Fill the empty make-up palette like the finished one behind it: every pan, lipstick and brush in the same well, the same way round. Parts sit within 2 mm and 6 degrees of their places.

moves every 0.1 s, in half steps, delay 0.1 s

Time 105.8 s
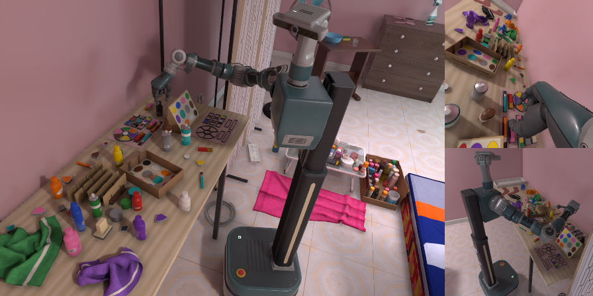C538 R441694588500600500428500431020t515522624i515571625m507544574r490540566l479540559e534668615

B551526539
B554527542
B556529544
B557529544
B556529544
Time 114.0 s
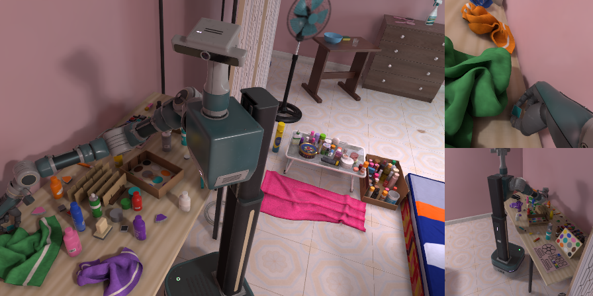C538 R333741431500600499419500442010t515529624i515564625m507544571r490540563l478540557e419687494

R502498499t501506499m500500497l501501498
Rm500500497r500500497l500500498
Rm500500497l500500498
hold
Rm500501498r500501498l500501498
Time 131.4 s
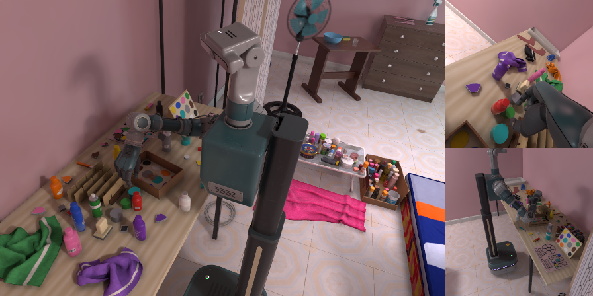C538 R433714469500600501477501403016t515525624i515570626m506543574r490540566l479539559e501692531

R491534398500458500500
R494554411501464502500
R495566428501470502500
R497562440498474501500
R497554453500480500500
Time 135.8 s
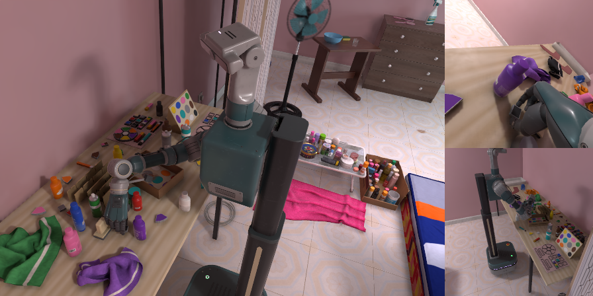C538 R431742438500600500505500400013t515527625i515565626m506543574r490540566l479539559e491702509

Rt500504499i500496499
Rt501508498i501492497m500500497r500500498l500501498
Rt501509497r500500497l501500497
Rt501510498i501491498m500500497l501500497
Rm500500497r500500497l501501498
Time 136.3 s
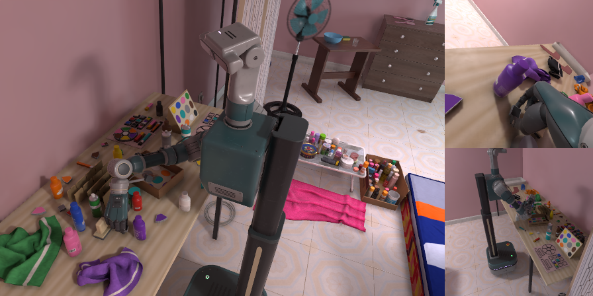C538 R431742438500600500505500400010t515528625i515563625m506543572r490540564l479539558e491702509

Rm500500497r500500497l500500498
Rm500500497l500500498
Rm500500497r500500497l500500498
hold
Rm500500497r499501498l500501499
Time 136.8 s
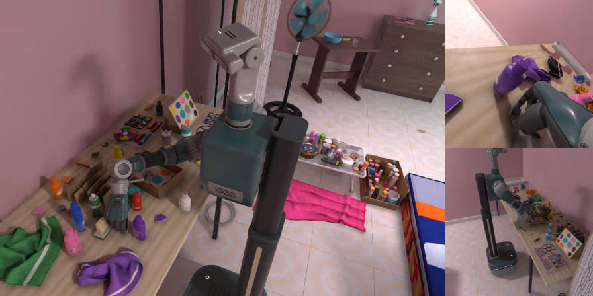C538 R431742438500600500505500400010t515529625i515563626m507543567r491540559l479540554e491702509

hold
hold
R500484500m500501499r500501499l500501499
R501466502500504500500
R503448514500514500500
R505436528500524500500
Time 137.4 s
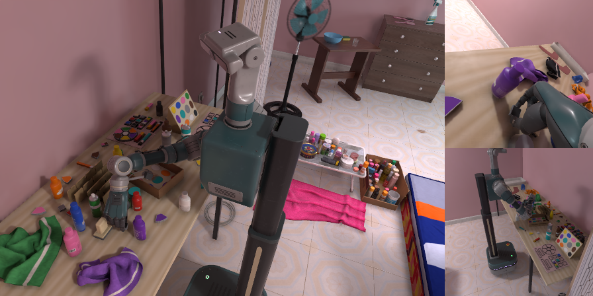C538 R431737438500600500503500400010t515529625i515563626m507544564r490542558l478541552e490701510

R505422547500538500500
R504414558500548500500
R508418567500556500500
R509430571500560500500
R511456577501564497500
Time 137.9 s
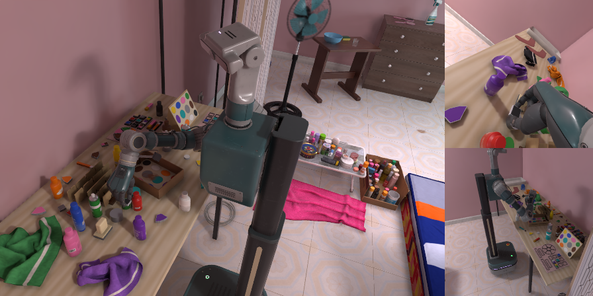C538 R432718453499600500465499406010t515529625i515563626m507544564r490542557l478541552e497698521

R509478579501566497500
R510492581500566500500
R510494581500566500500e570506525
R510494581500568500500
R510494581502568499500
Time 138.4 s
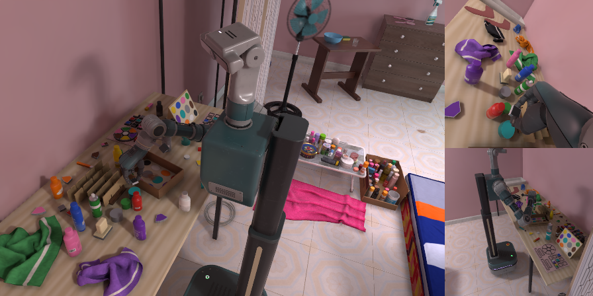C538 R435713474500600499419499441010t515529625i515563626m507544564r490542557l478541552e513698531

R513494584502568499500
R514494586501566497500
R516494585500566500500
R516496587502568499500
R519494589502568499500
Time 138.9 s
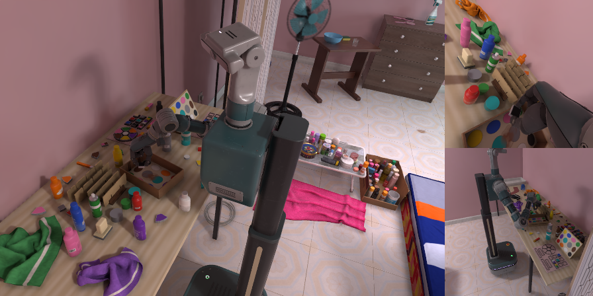C538 R438711496499600499400499497010t515529625i515563626m507544564r490542557l478541552e526698535

R520494590502568499500
R522494592502566499500
R523494596501566497500
R526492599501568497500
R529494600501568497500
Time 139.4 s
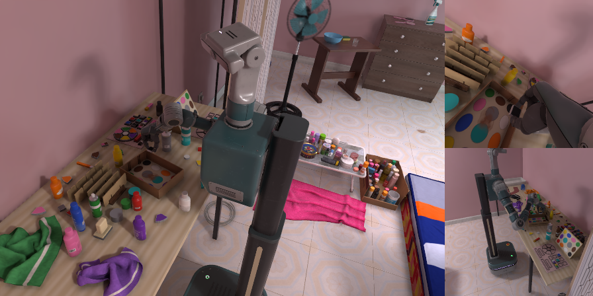C538 R443710520500600500415500553010t515529625i515563626m507544564r490542557l478541552e533697536

R534494602502566499500
R539494605502564499500
R544494608502562499500
R546492607499558498500
R549492604499554498500
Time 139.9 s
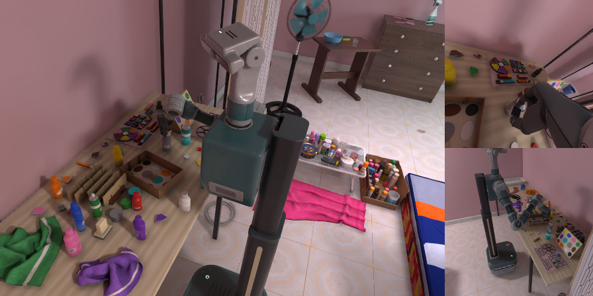C538 R453708547499600500458500591010t515529625i515563626m507544564r490542557l478541552e537697536

R551494601501550497500
R556494599502546499500
R560492598502542499500e526480515
R564496597502536499500
R565502594502532499500t500509498i502490497r500501500
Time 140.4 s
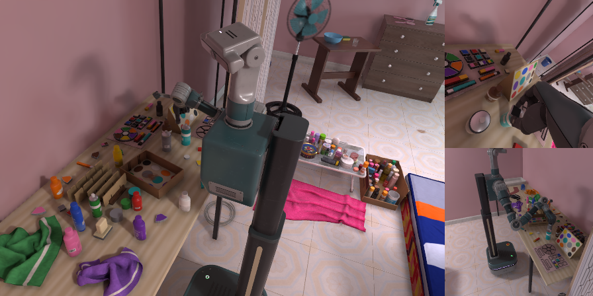C538 R467706574500600500498500600010t515529625i515563626m507544564r490542557l478541552e542694539

R565518588502528499500
R564534584502524499500
R564548580502520499500
R568554577500516500500
R569556574500514500500e532496494
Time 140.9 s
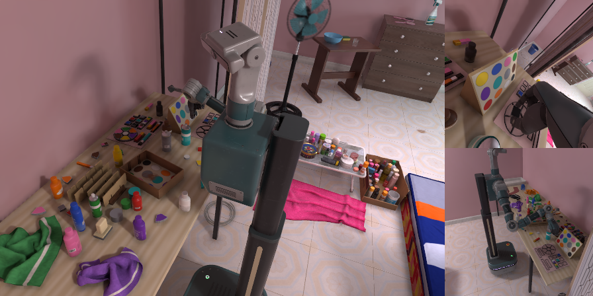C538 R483714596500600500520500598010t515528625i516563626m507544564r490542558l478541552e550692539

R569554574502514499500e528494497
R566552571502512499500
R562550566502510499500
R555542558502506499500
R550536549502506499500
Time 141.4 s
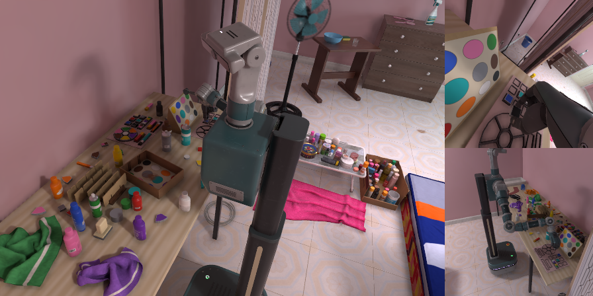C538 R500728615500600499530501595010t515528625i516563626m507544564r490542558l478541552e556691537

R539534535
R527532525
R515526512502502499500
R505518503
R499510498
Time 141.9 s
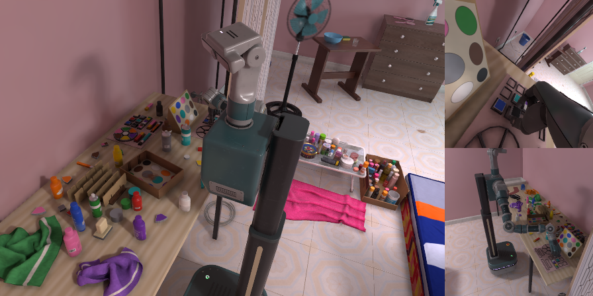C538 R507736623500600500532500595010t515528625i516563626m507544564r490542558l478541552e557691537

hold
R501500497
hold
Rt502510498
hold
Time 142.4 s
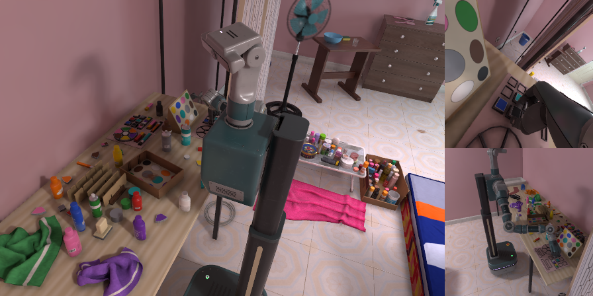C538 R507737623500600500532500595010t515528625i516563626m507544564r490542558l478541552e556692537

hold
R501498497500506500500
R503498497500510500500
R503500497
R501502496
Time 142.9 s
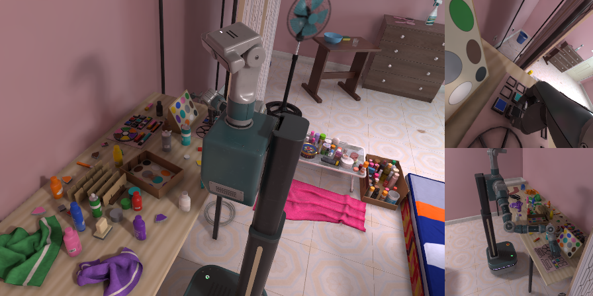C538 R508737623500600500536500593010t515528625i516563626m507544564r490542558l478541552e556692537

R501504496
R501506497
hold
R499502498
hold
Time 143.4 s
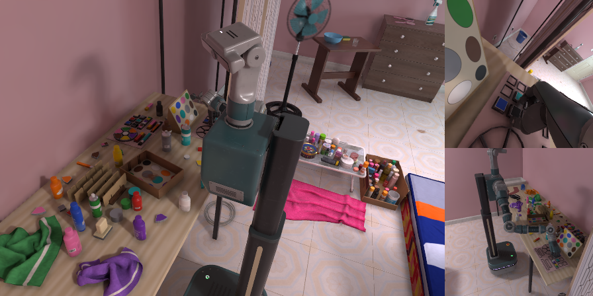C538 R508739623501600500537500593010t516528625i516562626m507544564r490542558l478541552e555692537

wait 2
Rt500505499i500496499
Rt499500500i500499500
Rt500499500i500501500
Rt500498500i500501500
Rt501498500i500502500
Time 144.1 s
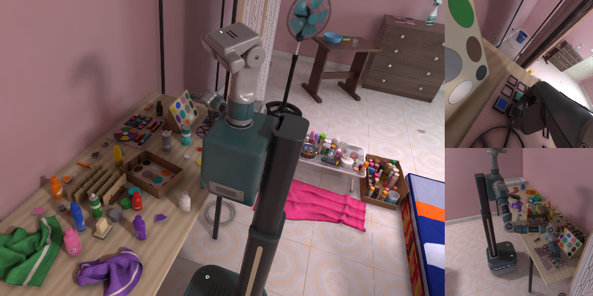C538 R507739623500600500537500593013t515527625i516564626m507544564r490542558l478541552e555692537

Rt501497500i500503500
Rt500498499i500505499m500500502r500499502l500500502
Rt500500499i500503499m500500504r500498504
Ri499501500m500499507r500499503l501497504
Rm500499507r500500502l501498504
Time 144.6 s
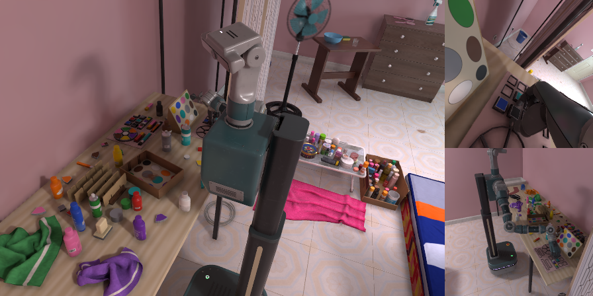C538 R507739623500600500537500593017t516524624i516568625m507544567r490541560l478541554e555692537

Rt499501500m500500502r500500502l500500503
Rm500500502r500500502l500500503
R501496497m499500502r500500502
Rr500500502
Rr500500502
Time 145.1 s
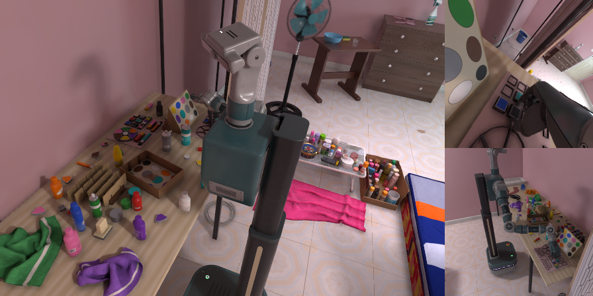C538 R507739623500600500537500593015t515525624i515568626m506543573r490541564l478539559e555692537

R501496497
R501494497r500499501
R501492497r500499501
R501488497
R501486497
R501486497
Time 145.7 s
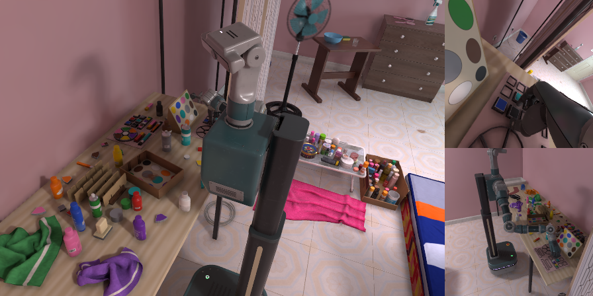C538 R507737623500600500537500593015t515525624i515568626m506543574r490540566l479539559e555692537

hold
hold
hold
R499482498t500499500i500501500e504490507
R496466495501498502500
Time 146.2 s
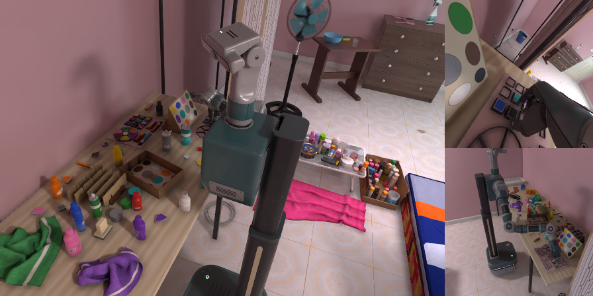C538 R507736622501600500537500593015t515525624i515568626m506543574r490540566l479539559e556692537

R480454484500490500500
R460454469498482501500
R435448456499472498500
R422444448499466498500
R415444442499460498500
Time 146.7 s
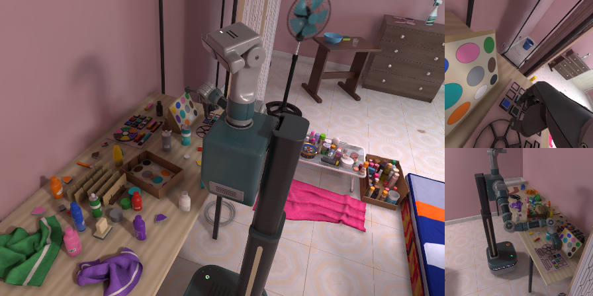C538 R498724616501600500522500597017t515525624i515569626m506543574r490540566l479539559e557689539

R415444440500460500500e487484517
R414444438499460498500
R412442439499460498500
R414444438499460498500
R416444437499460498500
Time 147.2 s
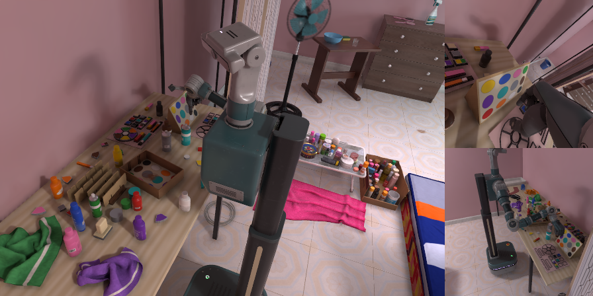C538 R475710601503600501488500599017t515525624i515569626m506543574r490540566l479539559e552686543

R415454434499458498500
R411468428501456497500
R410486425501454497500
R410498420502454499500
R412504420502454499500
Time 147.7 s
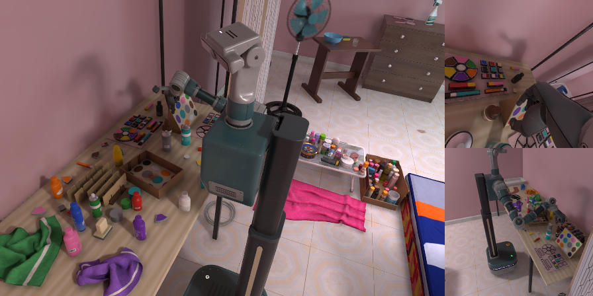C538 R453702584506600503451500587017t515525624i515569626m506543574r490540566l479539559e540684547

R413506417502452499500
R417506414501452497500
R420506411502452499500
R421504408502452499500
R425504407502452499500
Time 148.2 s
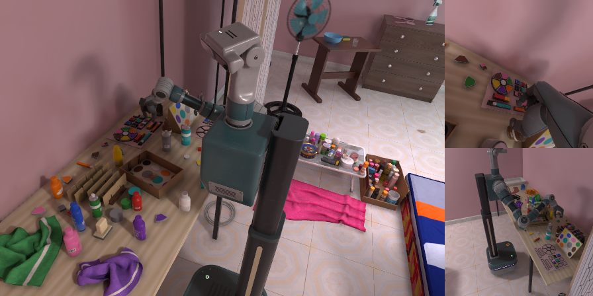C538 R431704563505600508420500560017t515525624i515569626m506543574r490540566l479539559e526687544

R429504406502452499500
R432506404503452501500
R434506402503452501500
R437506399502452499500
R440504396502452499500
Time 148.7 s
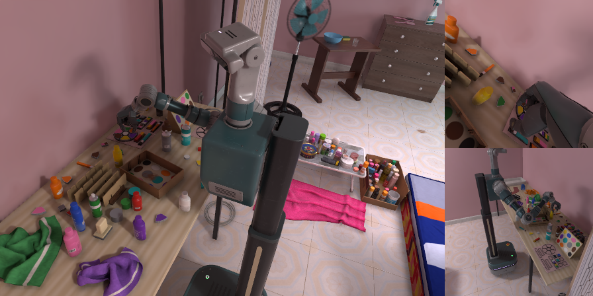C538 R413706540502599512402500521017t515525624i515569626m506543574r490540566l479539559e512689539

R444506394503452501500
R448510393501452502500
R450514394501452502500
R454516393501452502500
R456518392501452502500
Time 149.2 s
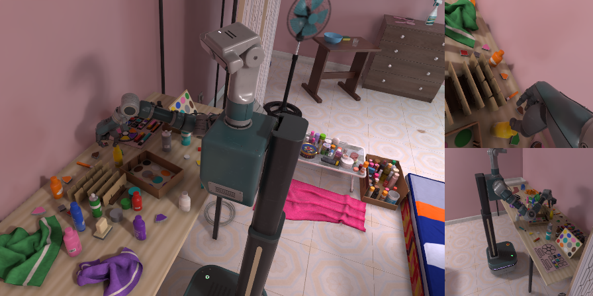C538 R398709513497599513402500479017t515525624i515569626m506543574r490540566l479539559e498690532

R459518389501454502500
R460518391501454502500
R463520390500454500500
R463518390500454500500
R465518387500454500500
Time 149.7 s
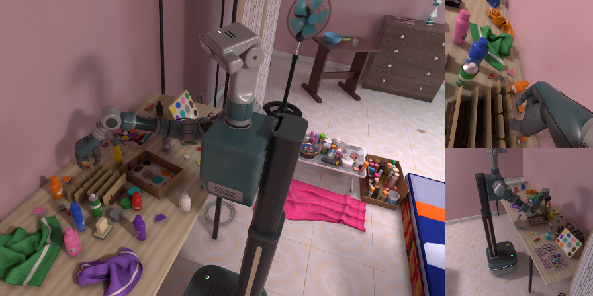C538 R387714486492599511419500441017t515525624i515569626m506543574r490540566l479539559e485690521

R465518389501454502500
R469524394501456502500
R472530404500460500500
R479542425498470501500
R486554446498478501500
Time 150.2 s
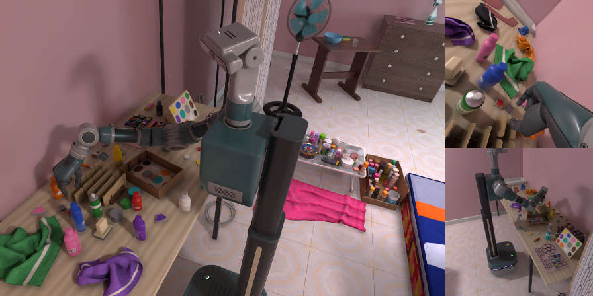C538 R378721460489599508447501415017t515525624i515569626m506543574r490540566l479539559e471686506

R493556466501486502500
R496546476501490502500
R498534488
R500522494
R501512497
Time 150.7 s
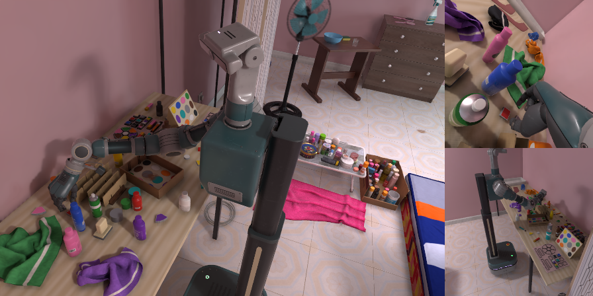C538 R376733453487599506455500411017t515525624i515569626m506543574r490540566l479539559e468686497

hold
hold
hold
R504506499
R508510499
R508512499
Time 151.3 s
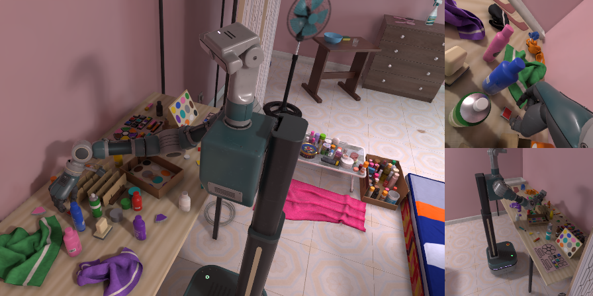C538 R376734453487599506455500411017t515525624i515569626m506543574r490540566l479539559e469687496

R506508500
hold
hold
R501500497
hold
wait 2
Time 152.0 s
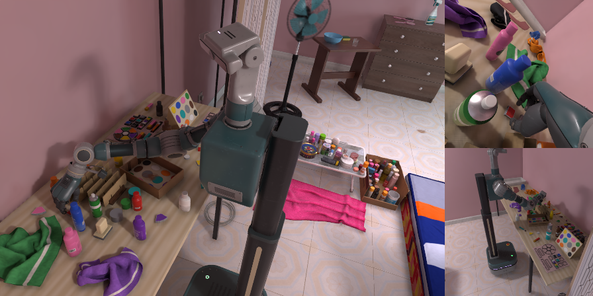C538 R377736453487599506455500411017t515525624i515569626m506543574r490540566l479539559e470688497

R501500497
R499504498500502500500
R499508498
R501510497
R501510497
R502512499
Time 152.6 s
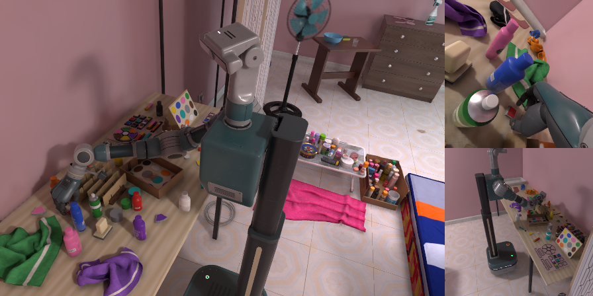C538 R377738453487599506454500411017t515525624i515569626m506543574r490540566l479539559e470688496

R502512499
R502512499
R501510497
R502512499
R502512499
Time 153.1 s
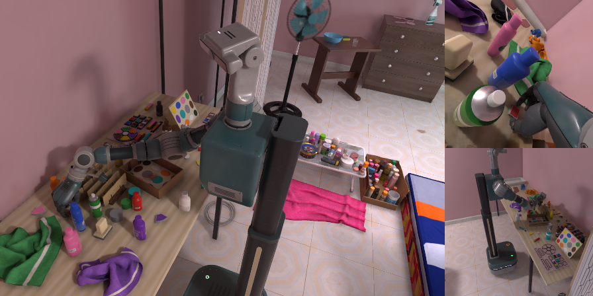C538 R377741453487599506455500411017t515525624i515569626m506543574r490540566l479539559e470689495

R502512499
R502498499
hold
Ri500500499
hold
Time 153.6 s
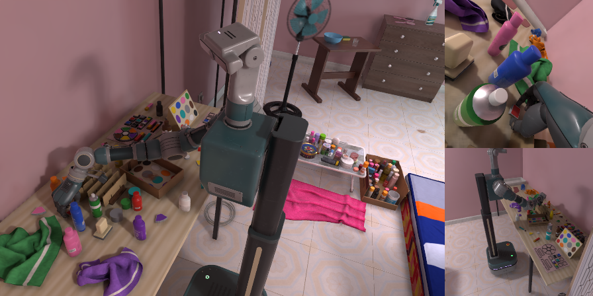C538 R377742453487599506454500411017t515524624i515569626m506543574r490540566l479539559e470689495

hold
hold
R505498496t501504500i500498501
R507498496t501505500i500497501
R507498496t500505500i500496500
Rt500504500i500494500
